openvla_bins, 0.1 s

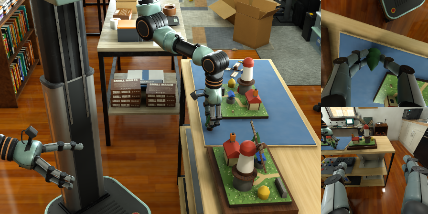R -228 147 1024, 96 25 16, 2 51 -86, 126, tips 0 -75 146, 12 74 147, -12 74 147. L 183 49 1443, -1 84 54, -25 -52 82, 23, tips 0 19 145, 12 -21 147, -12 -21 147. Base. Camera 862, 0 -85 -53

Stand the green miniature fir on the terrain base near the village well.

128 128 128 128 128 128 255 128 128 128 128 128 128 128 128 128 128 127 128 128 128 128 14 128 128 128 128 129 128 128 129 128 128 128 128
